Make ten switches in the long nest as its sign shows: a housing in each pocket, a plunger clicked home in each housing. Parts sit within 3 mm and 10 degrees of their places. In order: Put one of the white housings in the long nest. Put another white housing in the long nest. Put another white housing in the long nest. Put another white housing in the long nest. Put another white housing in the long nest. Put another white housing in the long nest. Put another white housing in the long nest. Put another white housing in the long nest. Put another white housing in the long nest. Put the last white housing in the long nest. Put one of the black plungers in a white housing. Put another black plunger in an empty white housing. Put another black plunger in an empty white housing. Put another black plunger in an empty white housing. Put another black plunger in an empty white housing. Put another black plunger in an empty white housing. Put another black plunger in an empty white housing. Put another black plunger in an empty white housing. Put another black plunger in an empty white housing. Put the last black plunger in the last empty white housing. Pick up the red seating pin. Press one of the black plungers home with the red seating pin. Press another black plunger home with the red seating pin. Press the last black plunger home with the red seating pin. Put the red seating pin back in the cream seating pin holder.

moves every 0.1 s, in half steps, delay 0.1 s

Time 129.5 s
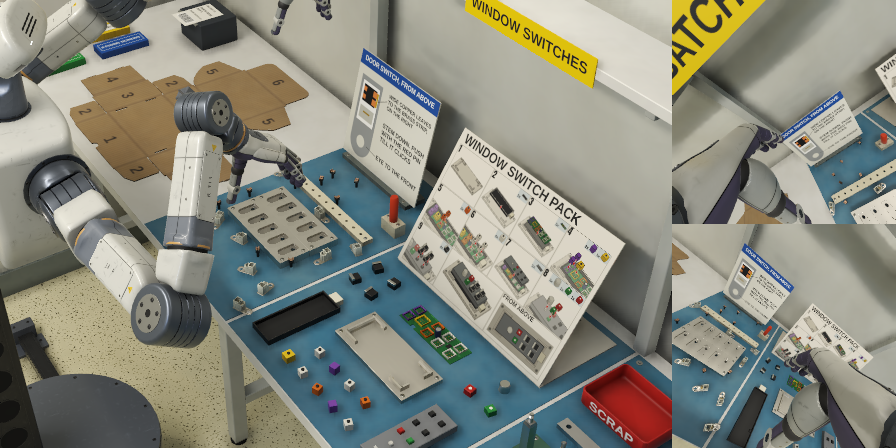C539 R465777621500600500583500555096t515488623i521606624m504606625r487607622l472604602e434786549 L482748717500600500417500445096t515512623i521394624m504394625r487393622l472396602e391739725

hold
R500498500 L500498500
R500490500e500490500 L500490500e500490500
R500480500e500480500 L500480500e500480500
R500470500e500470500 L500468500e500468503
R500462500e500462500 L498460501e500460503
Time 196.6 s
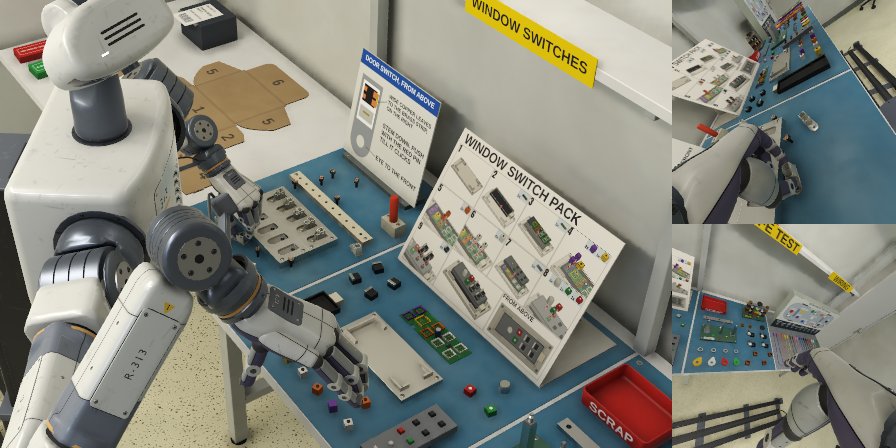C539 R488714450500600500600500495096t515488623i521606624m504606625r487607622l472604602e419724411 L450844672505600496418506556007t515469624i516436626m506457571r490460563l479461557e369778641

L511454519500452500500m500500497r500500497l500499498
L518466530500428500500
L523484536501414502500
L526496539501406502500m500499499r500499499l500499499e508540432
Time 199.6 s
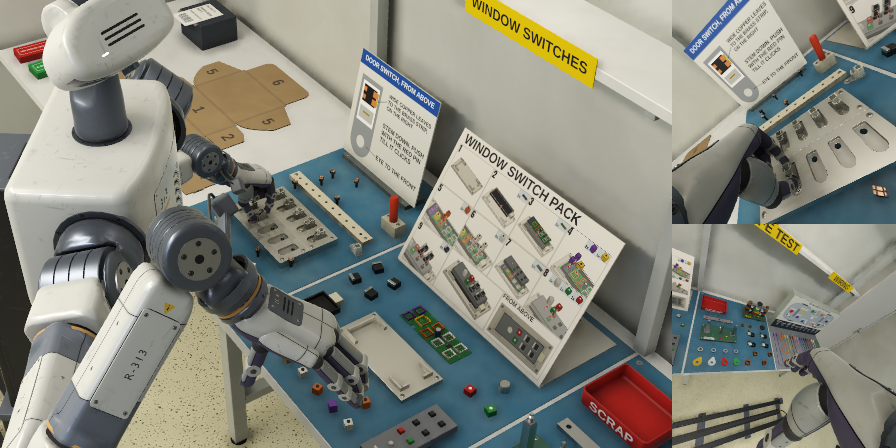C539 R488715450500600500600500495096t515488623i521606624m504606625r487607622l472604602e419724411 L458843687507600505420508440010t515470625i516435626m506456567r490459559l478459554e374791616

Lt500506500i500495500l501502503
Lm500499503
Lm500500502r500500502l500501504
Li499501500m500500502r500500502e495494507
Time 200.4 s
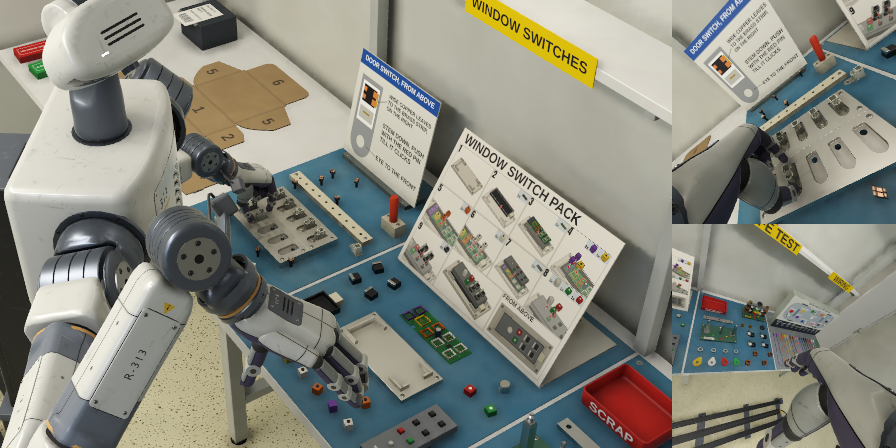C539 R488715450500600500600500495096t515488623i521606624m504606625r487607622l472604602e419724411 L458842687507600505420508440019t515477624i515430626m506456571r490459564l479461559e373790618

L526476488500528500500r500501501
L550484478500550500500m500500502r500501501
L570494468498570501500e506466611
L585498463498584501500m500501501e531466630
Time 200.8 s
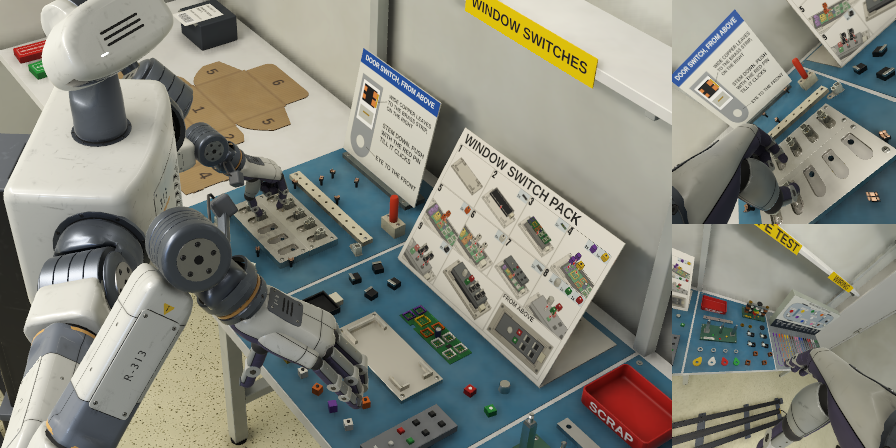C539 R487715449500600500600500495096t515488623i521606624m504606625r487607622l472604602e419724411 L465838683507600504409508460019t515477624i515430626m506456573r490460565l479461559e370786627

L592500460498592501500e553466637
L592500460498592501500e576470630
L594500458500594500500
L595500457500594500500
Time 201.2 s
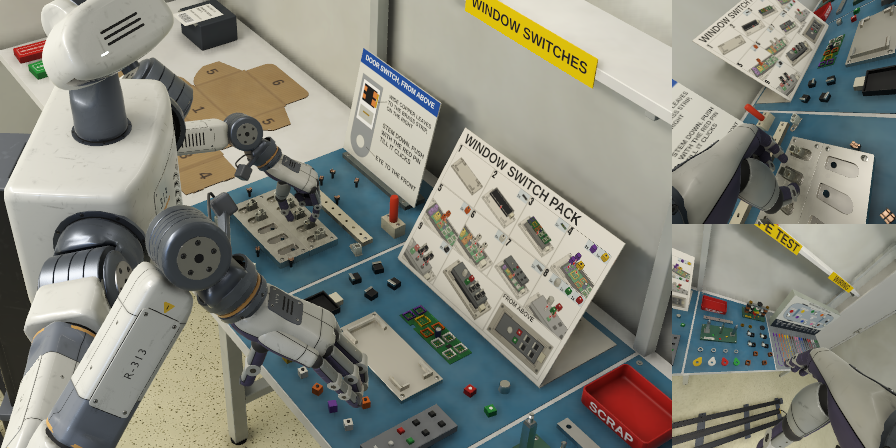C539 R487714450500600500600500495096t515488623i521606624m504606625r487607622l472604602e419723411 L481838677506600499401507513018t515477624i515430626m506457574r490460566l479461559e379779653

L594500455500594500500
L591500458498590501500
L588502461500586500500
L572506470500570500500
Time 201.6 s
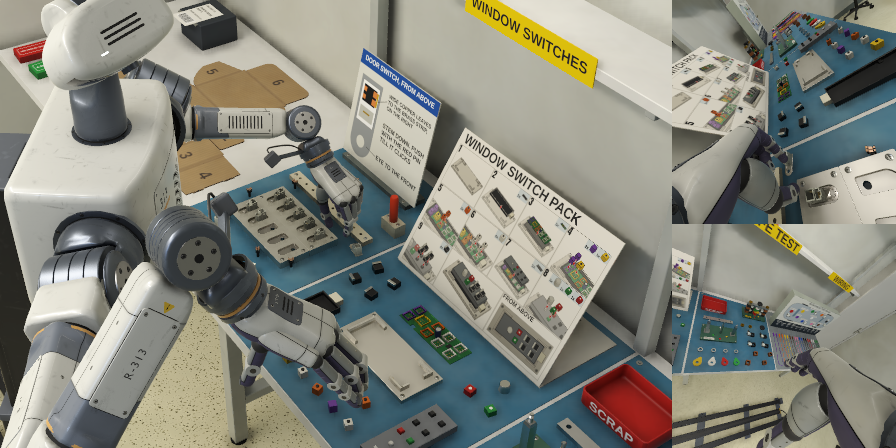C539 R488714450500600500600500495096t515488623i521606624m504606625r487607622l472604602e419723411 L501838667503600495434506575018t515477624i515430626m506457574r490460566l479461559e405777671

L550508478500550500500
L526508488500528500500
L510506494500512500500
L502502499
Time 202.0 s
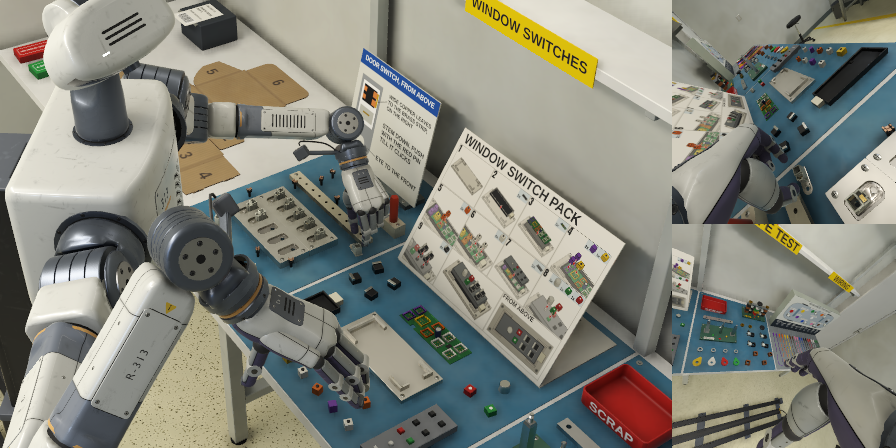C539 R488715450500600500600500495096t515488623i521606624m504606625r487607622l472604602e419723411 L510840663502600495459506591018t515477624i515430626m506457574r490460566l479461559e425777675

hold
hold
L496510498
L490520495
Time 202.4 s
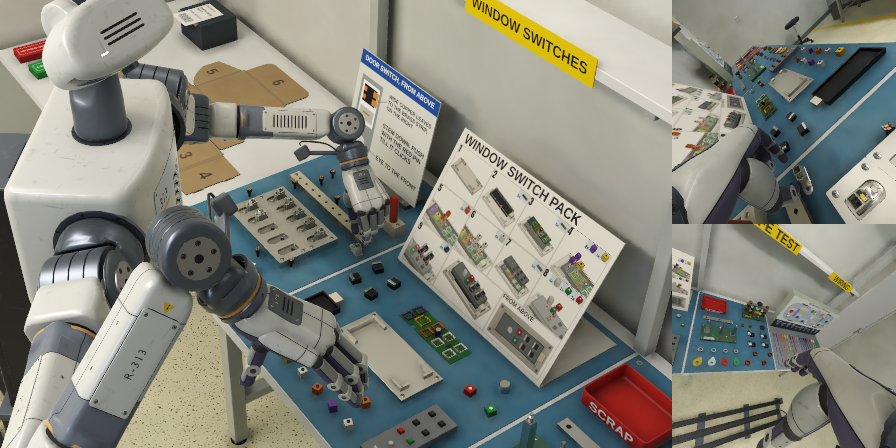C539 R487714450500600500600500495096t515488623i521606624m504606625r487607622l472604602e419724411 L510840663502600494460506592018t515477624i515430626m506457574r490460566l479461559e426777674

L490526495
L495522497
L499516498
L500512500
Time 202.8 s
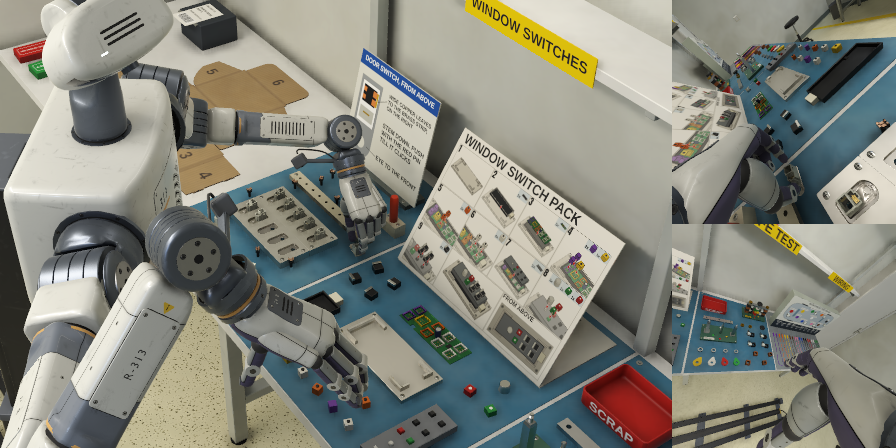C539 R487714450500600500600500495096t515488623i521606624m504606625r487607622l472604602e419724411 L509844663502600494460506591018t515477624i515430626m506457574r490460566l479461559e425779673

hold
hold
hold
Lt500495500i500506500
hold
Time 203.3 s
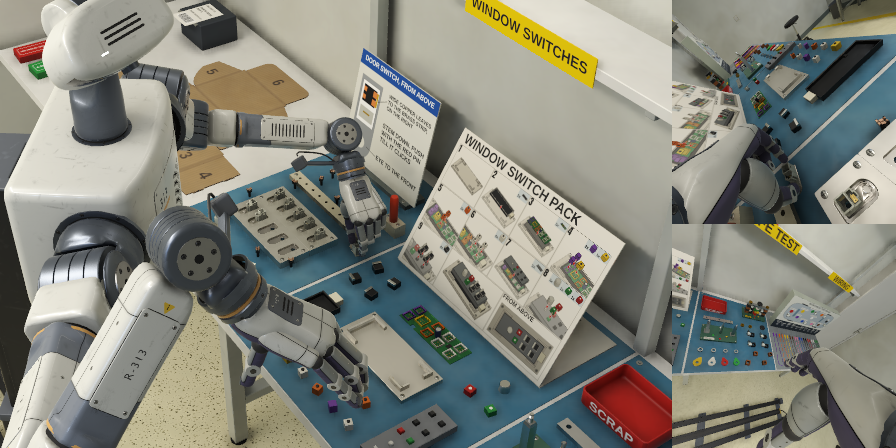C539 R488714450500600500600500495096t515488623i521606624m504606625r487607622l472604602e419724411 L509846663502600494460506591018t515477624i515430626m506457574r490460566l479461559e425780673

Lt500495500i501507500
Lt500495500i501507500
Lt500496500i501507500
Lt500499499i500503499
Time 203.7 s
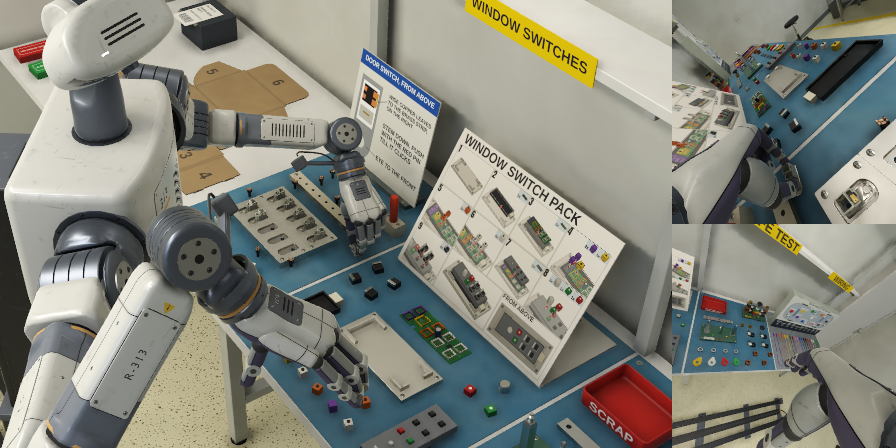C539 R488715450500600500600500495096t515488623i521606624m504606625r487607622l472604602e419724411 L509845663502600494460506591009t515471625i516438626m506457574r490460566l479461559e425779673

Lt500495498i500507497m500500499r500500499l500500499
Li501506497m500500497r500500497l500500497
L500498500t501492498i501506498
L500480500500498500500m500500497r500500497
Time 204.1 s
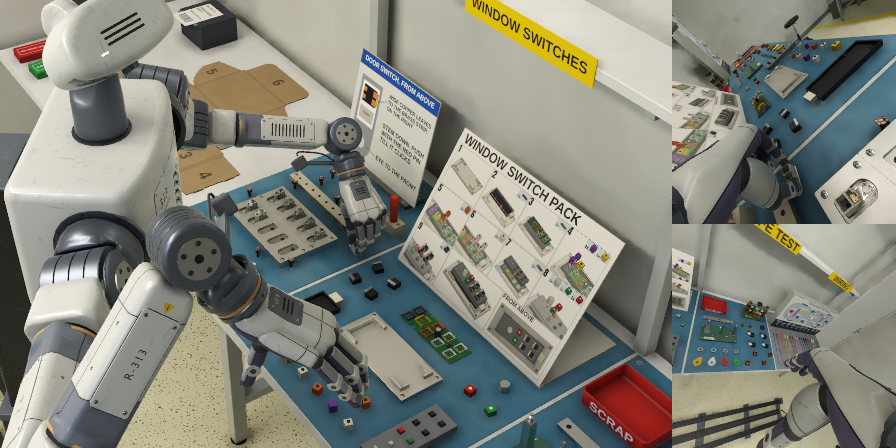C539 R488714450500600500600500495096t515488623i521606624m504606625r487607622l472604602e419724411 L509845663502600494460506591009t515472624i516439625m506457573r490460565l479461558e425779673

L494462502500492500500t501493499m500500497r500500497l501500498
L478456508500476500500m500500497l501499498
L459462514500456500500
L440476520500432500500t500494499m500500497r500499499l500499498
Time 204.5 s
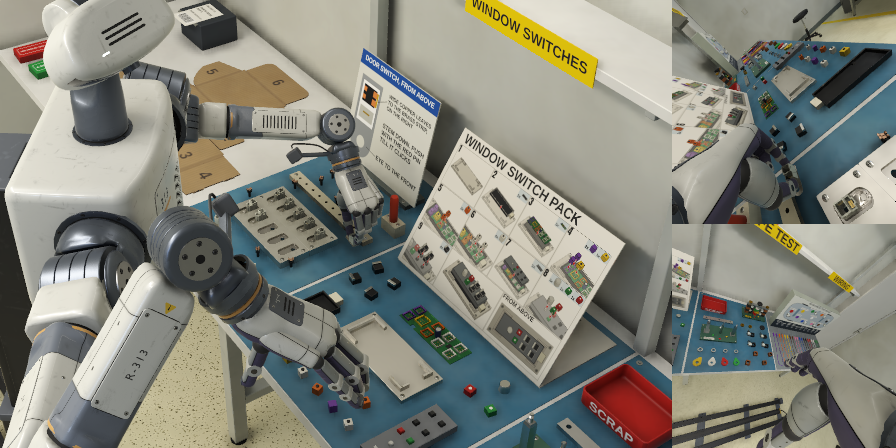C539 R488715450500600500600500495096t515488623i521606624m504606625r487607622l472604602e419724411 L506839664502600495450506587009t515471624i516439625m507456569r490460561l479460555e421777674

L426490525500416500500
L416498531500406500500e351506439
L414500532500404500500r499499499e362510418
L417500530500404500500e379518401
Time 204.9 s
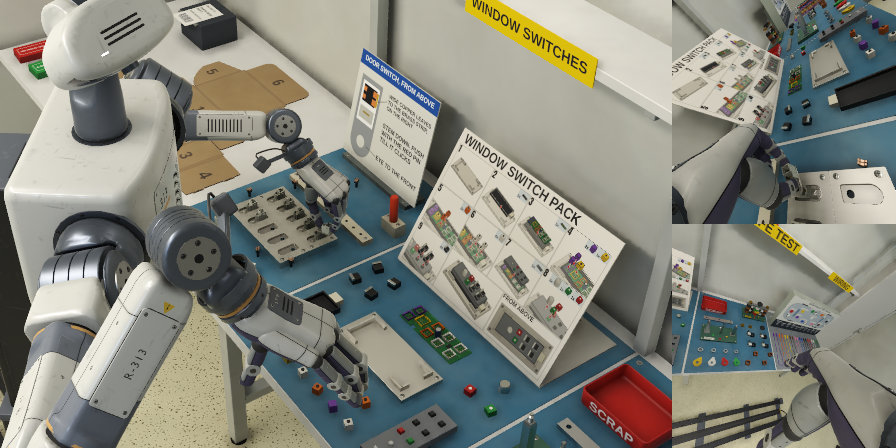C539 R487714450500600500600500495096t515488623i521606624m504606625r487607622l472604602e419724411 L492837669505600497411506546009t515471625i516439625m507456566r491459560l479459554e395776668

L419500528501404502500e400526383
L419502528500402503500e423542360
L420502530498404501500e451552346
L427506526498414501500e476552357
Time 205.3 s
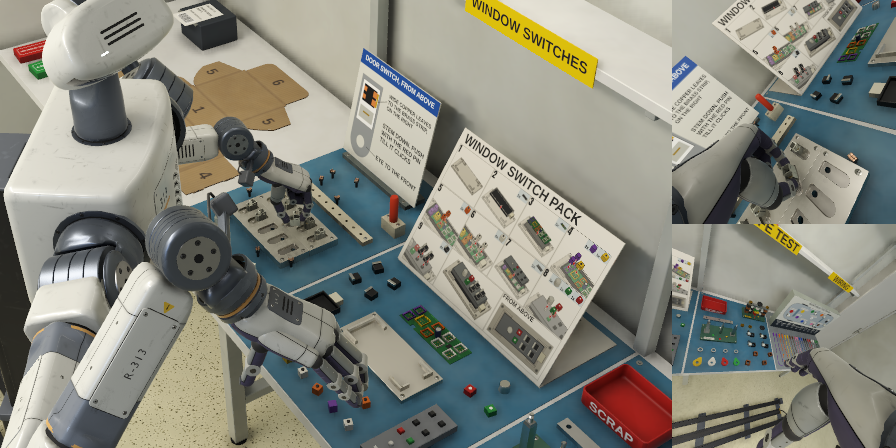C539 R487714450500600500600500495096t515488623i521606624m504606625r487607622l472604602e419723411 L475836675505600500402505481009t515471625i516439625m507456566r490459559l479459553e374781646

L440510520501428502500e489532393
L464516510501454502500e497516439
L483522504498478501500e504510468
L496518501498492501500e507510486
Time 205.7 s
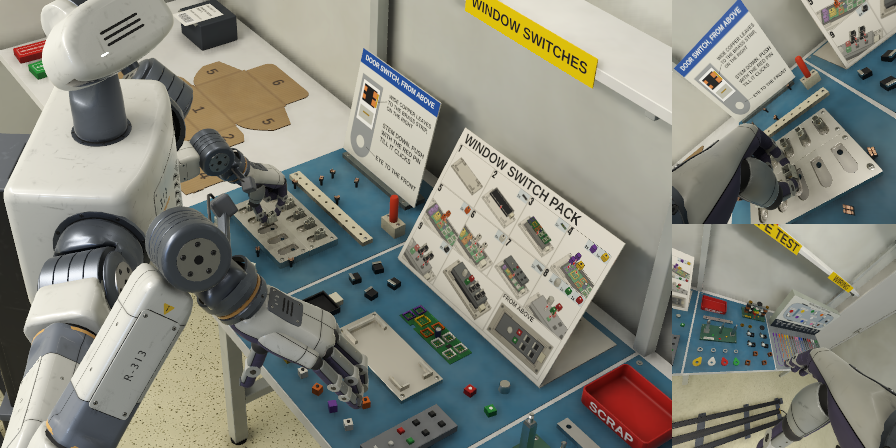C539 R487715449500600500600500495096t515488623i521606624m504606625r487607622l472604602e419723411 L464838678505600503419505442009t515471625i516439625m507456566r490459559l479459553e371787623

Le505506496
hold
hold
hold
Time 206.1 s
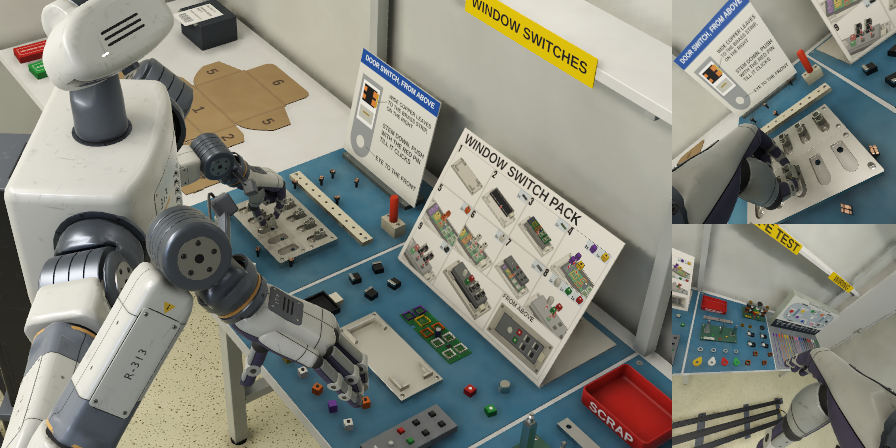C539 R487715450500600500600500495096t515488623i521606624m504606625r487607622l472604602e419723411 L464840678504600502420505440009t515471625i516439625m507456566r490459559l479459553e371788622

L503506500500500503500e501498510
L504512502497500505500e503496519
L503514503e501494523
L501514502497498503500e499492520
L500512500e494492518
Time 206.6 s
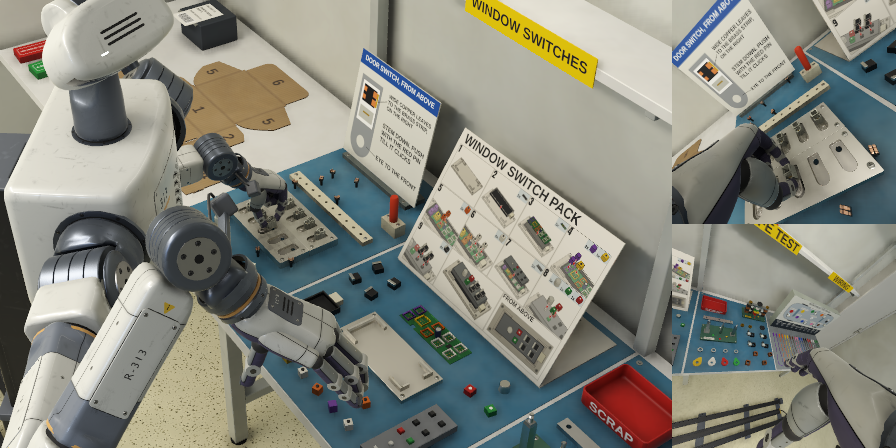C539 R488714450500600500600500495096t515488623i521606624m504606625r487607622l472604602e419724411 L465841679502600501420502440009t515471625i516439625m507456566r490459559l479459553e372788624

Le493490517
L500502500t501493498i501506499
hold
hold
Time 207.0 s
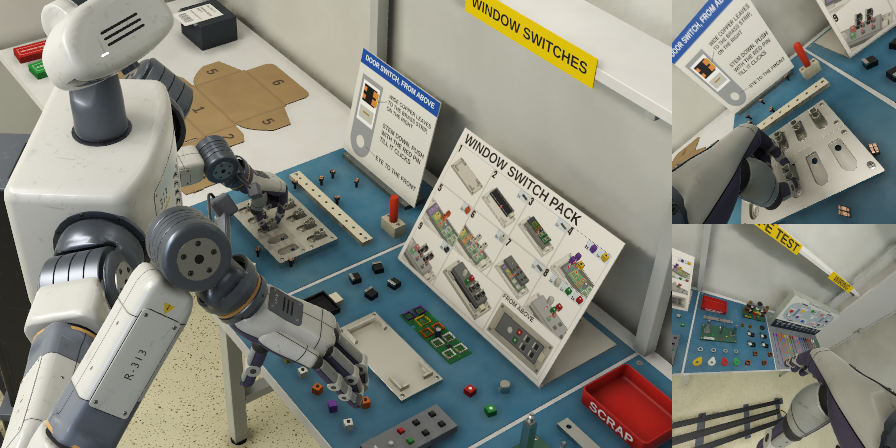C539 R487715450500600500600500495096t515488623i521606624m504606625r487607622l472604602e419723411 L465843679501600500420501440009t515471625i516439625m507456566r490459559l479459553e371786628

hold
Lt500495499i500505499
Lt500498500i500502500
Lt500501500i500499500
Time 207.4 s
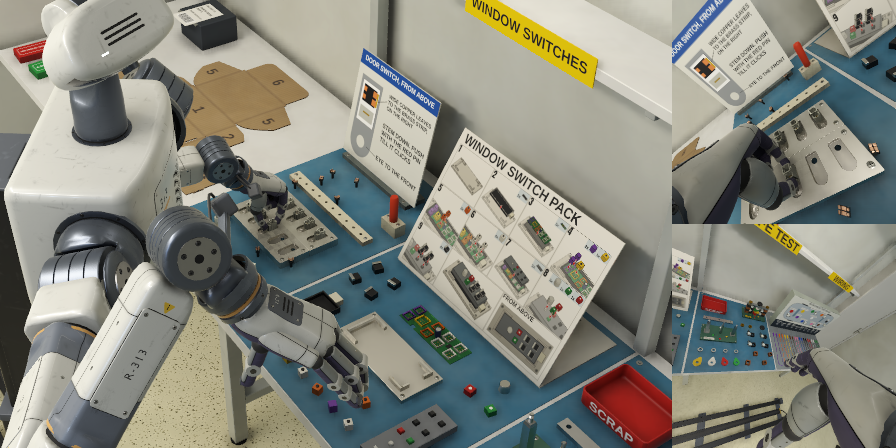C539 R488714450500600500600500495096t515488623i521606624m504606625r487607622l472604602e419723411 L465843679501600500420501440008t515470624i516438626m507456566r490459559l479459553e371786628

Lt500503500i500497500
Lt500505500i500495500
Lt500507500i500491499m500500502r500500502l500501502
Lt500503500i500494499m500499504r500502503l500501504
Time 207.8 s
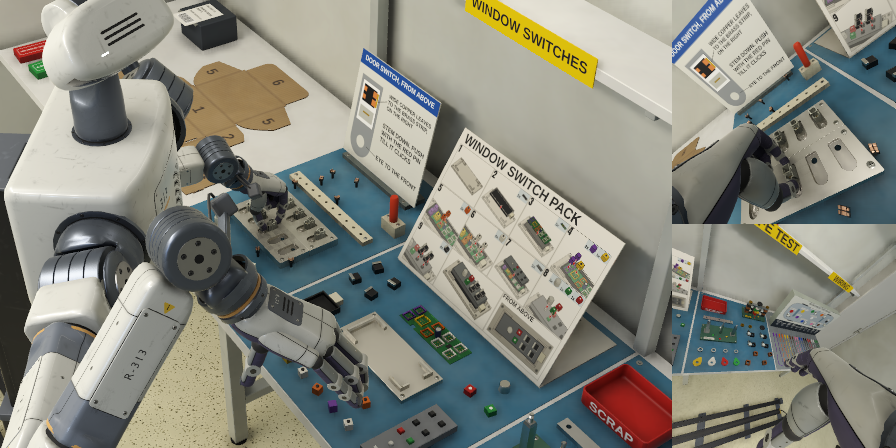C539 R488714450500600500600500495096t515488623i521606624m504606625r487607622l472604602e419724411 L465843679501600500420501440013t515473624i515435626m507456566r490459559l479459553e371786627

Lm500500504r500502504
Lm500500506r500501503l501501504
Li500501500
L500496500r500500502
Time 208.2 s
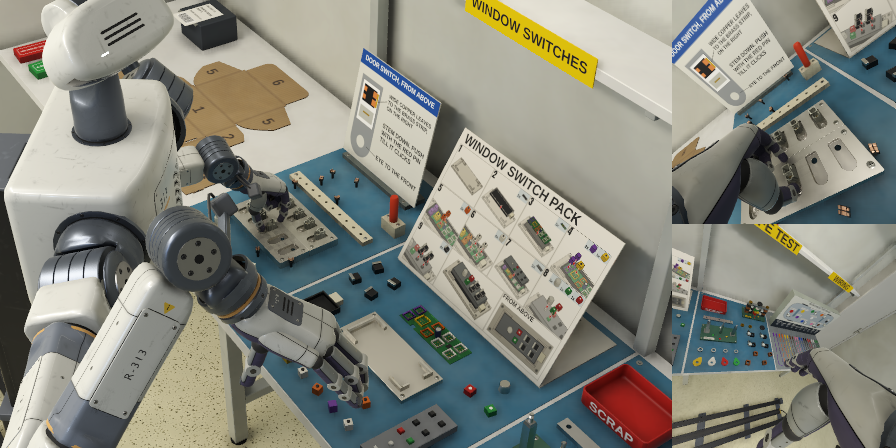C539 R488714450500600500600500495096t515488623i521606624m504606625r487607622l472604602e419724411 L465843678501600500420501440019t515476624i515429625m507456571r490461563l478461558e371786627

L500484500l500500501
L500474500r500499502
L499474496500506500500
L495480486500514500500
